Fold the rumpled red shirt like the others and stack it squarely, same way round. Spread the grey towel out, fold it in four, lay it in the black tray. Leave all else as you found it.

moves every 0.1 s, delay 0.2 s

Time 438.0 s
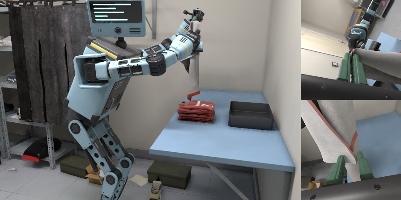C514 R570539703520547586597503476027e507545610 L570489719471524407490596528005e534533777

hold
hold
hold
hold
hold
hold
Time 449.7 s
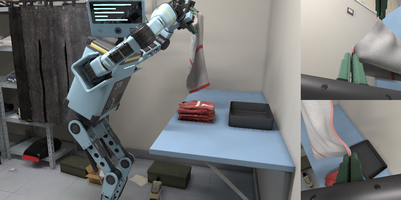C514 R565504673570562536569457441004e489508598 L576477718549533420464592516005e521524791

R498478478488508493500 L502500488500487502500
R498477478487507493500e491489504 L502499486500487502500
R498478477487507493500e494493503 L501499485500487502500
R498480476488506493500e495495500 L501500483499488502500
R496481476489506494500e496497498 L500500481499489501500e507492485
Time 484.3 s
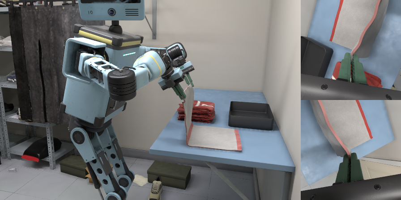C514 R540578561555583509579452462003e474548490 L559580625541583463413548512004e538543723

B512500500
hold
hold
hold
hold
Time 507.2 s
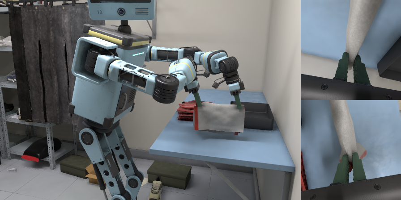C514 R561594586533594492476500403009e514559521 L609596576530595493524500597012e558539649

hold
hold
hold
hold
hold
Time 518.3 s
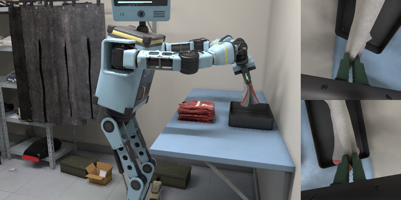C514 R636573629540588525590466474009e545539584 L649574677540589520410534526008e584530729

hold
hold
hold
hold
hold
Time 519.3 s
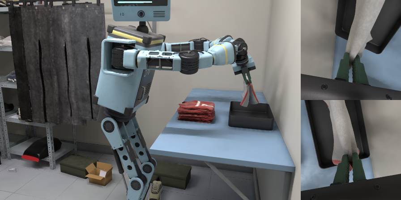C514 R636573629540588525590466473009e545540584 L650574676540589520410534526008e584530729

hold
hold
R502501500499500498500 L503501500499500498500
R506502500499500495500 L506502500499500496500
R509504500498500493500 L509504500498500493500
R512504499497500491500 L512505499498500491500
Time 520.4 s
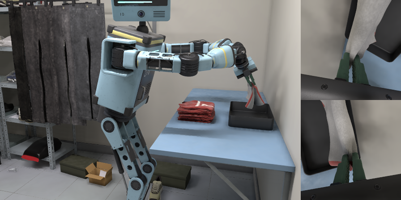C514 R642576629554582520584451476009e545543583 L656578676554583516417549525008e584533731

R512508499498500492500 L512509499498500492500
R511509500498500492500 L511509498498500493500
R511510499498500492500 L511510498498500493500
R511511499498500493500 L511511499498500492500
R511511500498500493500 L511511499498501493500
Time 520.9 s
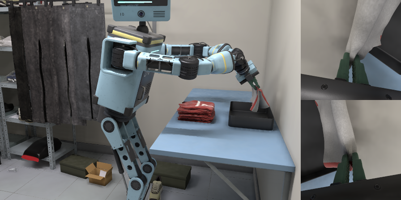C514 R649582629567573516574436478008e544548584 L663583675566574513426563522008e584539732

R510513500498500493500 L511514499498500493500
R510514499498500494500 L511514499498500493500
R510515498498500494500 L510514498498500494500
R510514498498500494500 L510514498498500494500
R511513497498500494500 L510514498498500495500
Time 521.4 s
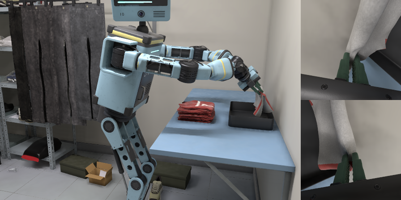C514 R655589628575565513566428480008e544553588 L669590675575565510434573520008e583544731

R511513497498500495500 L511513498498500495500
R511513497498500495500 L512512496499500495500
R512511496499500495500 L511512496499500495500
R510509497499500496500 L510509497499500496500
R507506499 L507507498499500497500
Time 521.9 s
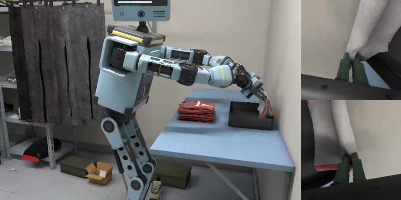C514 R661596626581558511559421483008e545556596 L675597673581559509441579518008e583550726

R504503499
R501500499500500499500
L500500500
hold
hold
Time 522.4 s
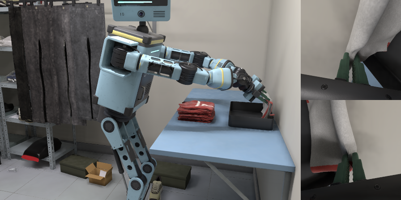C514 R664599626582555511557419483008e545556600 L678600672582556508443581517008e583551724

hold
R501500501
hold
hold
hold
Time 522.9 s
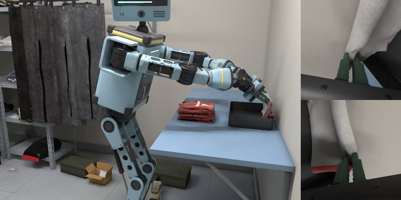C514 R664599626582555511557419483008e545556601 L678600672582556508443581517008e583551724

hold
R500503500499500499500 L500503500e500498500
R500507500 L500507500
R499511500 L499510500500501499500
R498511500 L498511501
R497510501 L497510503
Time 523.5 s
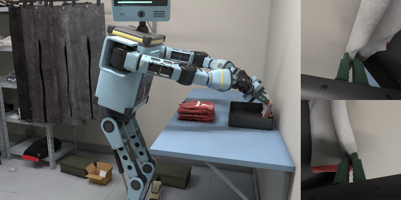C514 R664601626583555511556419484008e545557602 L678602672582556508444581517008e583551724

R495508502500500501500 L495507502500500501500
R493506502501500502500 L492505503500500502500
R490504503501500504500 L490504504501500504500
R487504504501500505500 L487504505502500505500
R485504505502500506500 L486503505502500506500
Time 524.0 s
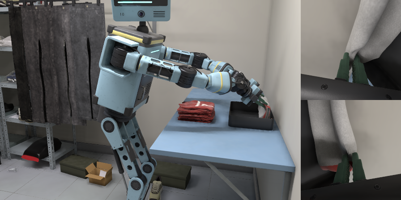C514 R660606627581558511559421483008e544560598 L674607674581559508441579518008e582553727

R485505505502500507500e499498486 L486504505502500507500
R486504505502500507500 L486504505502500506500
R487504505502500506500 L486505504502500506500
R487505504502500506500 L487506505502500506500
R487505504501500505500 L488505505501500505500
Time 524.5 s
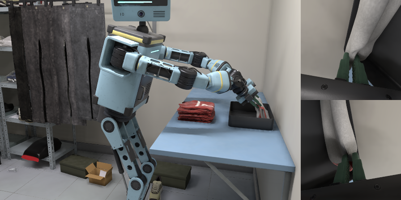C514 R653608630574566514567429480008e543560591 L666609676574567510433571521008e582552731

R487504505501500505500 L488504504501500505500
R488505504502500505500 L488505505502499506500
R488506504502500506500 L488505505502499506500
R488507504501500506500 L488506504502500506500e500496503
R488507504501500506500 L488507503502500506500
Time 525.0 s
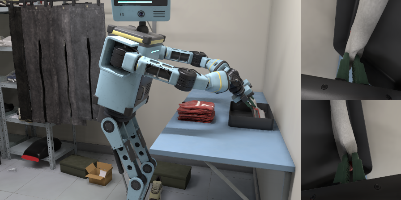C514 R646611632567573516574436478008e542562587 L660611679567573512426564522008e582552735

R488507503502500506500 L488507503502500506500
R489508503502500507500 L488508503502500506500
R489508503502500507500 L489508503501500506500
R489508504502500507500 L490509504502500507500
R489509503502500507500 L490510504502500507500
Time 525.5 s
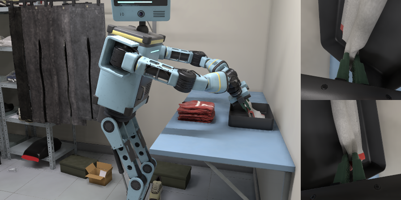C514 R639615634558579518581446476008e541563586 L653615681559580514420555524008e582551736

R490509503502500506500 L490509503502500507500
R492509502502501505500 L491508502502500506500
R494506501501501504500 L494506501501500504500
R497503501500500503500 L497503501
L499501501500500501500
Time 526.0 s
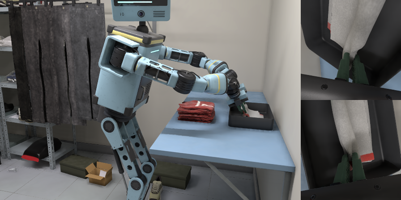C514 R635619636550584520586455474008e541564586 L648620682550585517414545526008e581553735

R500500500 L500500500
hold
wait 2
R499501500
R498502501501500501500 L498502501501500501500
R497503501501500502500 L497504501501500502500
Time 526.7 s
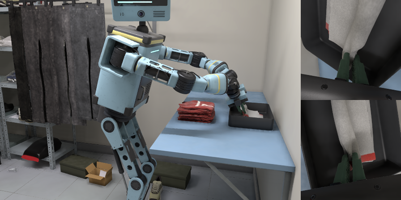C514 R634619636549585520586456475008e541564587 L648620682549585517414544526008e581553736

R496504501501500502500 L496505501501500503500
R496505501501500502500 L496504502501500503500
R496505501501500503500 L496505502501500503500
R496504501501500503500 L497505502501500503500
R496505502501500503500 L497505501501500503500
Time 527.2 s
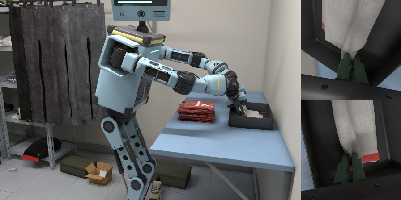C514 R633621636547585522587459474008e540565587 L647622683546587518413541526008e581553735

R496505501 L496505501501500502500
R496505501501500503500 L496505502501500502500
R497505501 L496505502501500503500
R497505501501500503500 L497505501501500503500
R496505501 L497505501501500503500
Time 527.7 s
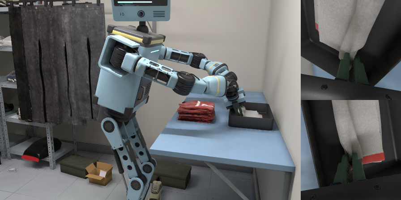C514 R631624637543587523589463473008e540566588 L645625684543588520411537527008e581554735

R497505501500500503500 L497505502501500503500
R497505501500500503500 L497505502
R497505502501501503500 L497505501501499502500
R497505501 L498505501501500503500
R498505500501500502500 L498505501501500503500
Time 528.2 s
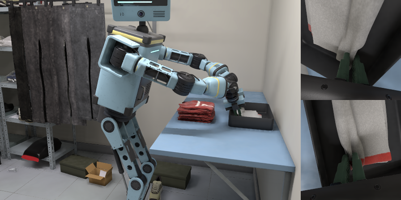C514 R629627638539589524591468473008e540567590 L643628684538590521409532528008e581556734

R498503500
R499502500500500501500
hold
R499500500500500501500
L500501500
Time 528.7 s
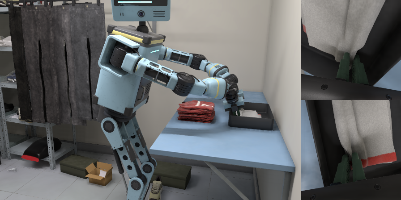C514 R628629638537589525591470472008e540568590 L642629685536591522408529528008e581556733

hold
R500500500500500500509 L499500500500500501509
R500500500500500501500
R500500500500500501514 L499499501500500500515
R500499500500500501504 L499499501500500500504
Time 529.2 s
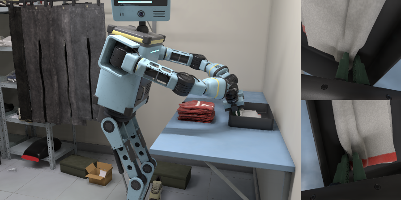C514 R628629638536590525592471473010e540568591 L642629685535591522408529528010e581556733

R500498500500500501497 L499499500500500501497
R500498500
R499499500 L499499500500500501500
R499499500500500501500
hold
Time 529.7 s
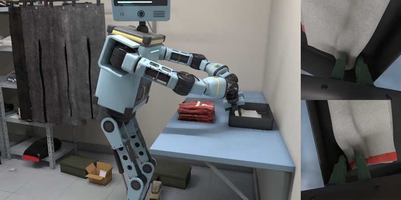C514 R628628638535590525592472473020e540567591 L642629685534591522408528528020e581556733

hold
hold
R499495501 L499495500
R498489502500500499503 L498489500
R497482501 L498481501e502487506
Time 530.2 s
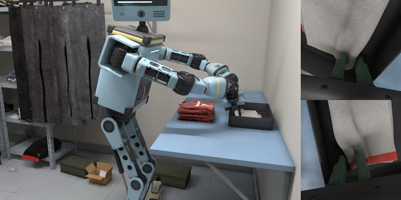C514 R628627638534591525592473473020e540567591 L641628685534591522408527528020e581556734

R496478501500500500520 L497477501500500500521
R497475500e503487489 L497475502
R498475499500500500524 L498476502500500500536
R497476498 L499475504
R497475497500500500525 L499475504500500500526
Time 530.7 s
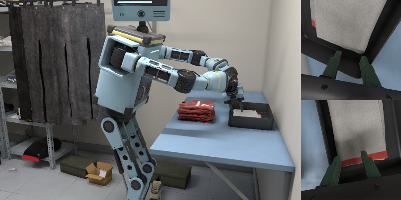C514 R626615638535590525592472473056e541562584 L640616686534591522408528528054e582549738

R498475495 L500475505
R499475496500500500518 L501476505500500501517
R499477495499501501500 L502477505498501502500
R500477494498501502512 L504477506496501502512
R502477493497501503500 L506477506494502503500
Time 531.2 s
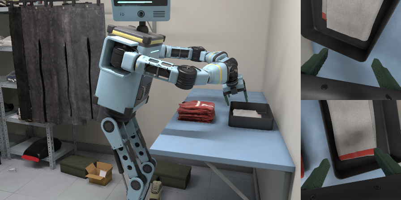C514 R625602636535591524592472472092e542556580 L640603688533592520408527528092e582543742

R503479493495502504505 L507478505492502504506
R503483493495502504500 L506483504492502504500
R502488495496501503500 L505488503493502503500e498493507
R501494497 L503494502496501502500
L501497500
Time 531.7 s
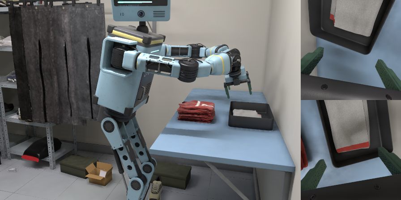C514 R626591633530594517593476472110e544548584 L643593691528596507407525528110e580539747

R500501499
hold
hold
B495500500
B487500500
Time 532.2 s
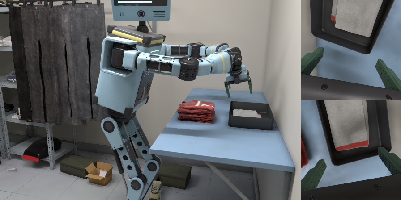C514 R626591632530594516593476472110e544548584 L644592691527596506407525528110e580539747

B477500500
B468500500
B460500500
B453500500
B447500500
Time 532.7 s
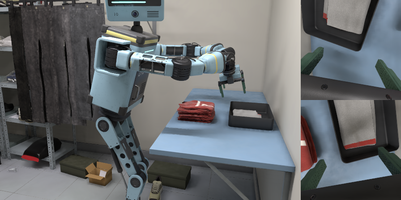C514 R613591636529594516593476472110e531548588 L631592695527596506407524528110e567539751

B441500501
B436500501
B433500500
B432500500
B431500500
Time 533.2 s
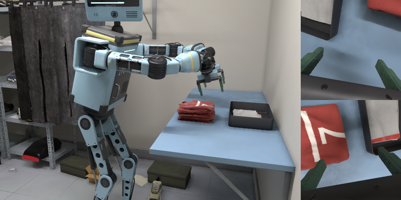C514 R581591646530594516593476472110e500548598 L599592705527596506407525527110e536539761

B432500500
B435500500
B438500501
B442500501
B447500500
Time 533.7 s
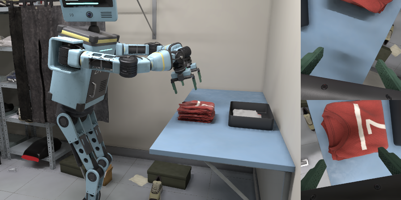C514 R549591656530594516593475472110e471548606 L567592715527596506407525527110e507539770

B454500500
B462500500
B470500500
B479500500
B488500500
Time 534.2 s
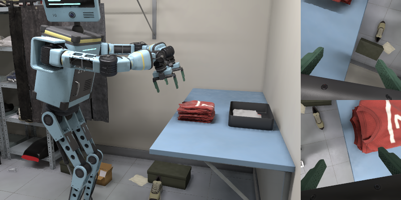C514 R523591664530594516593475472110e442548615 L541592723527596506407525527110e478539779

hold
hold
hold
hold
hold
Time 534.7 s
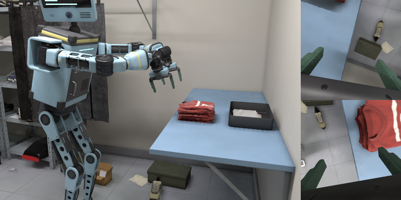C514 R521591665529594516593476472110e439548616 L539592723527596506407524527110e475539780

hold
hold
hold
hold
hold
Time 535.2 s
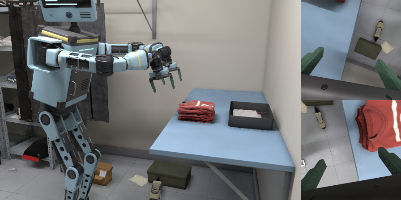C514 R521591665530594516593476472110e439548616 L538592723527596506407525527110e475539780

hold
hold
hold
hold
hold
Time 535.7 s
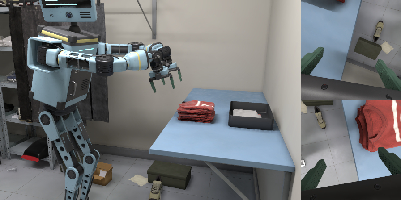C514 R521591665530594516593476472110e439548616 L538592723527596506407525527110e475539780

hold
hold
hold
hold
hold
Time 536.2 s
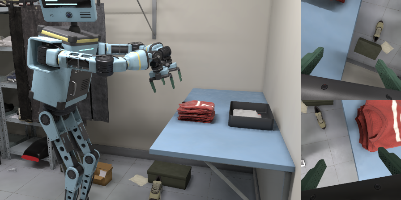C514 R521591665530594516593476472110e439548616 L538592723527596506407525527110e475539780

done
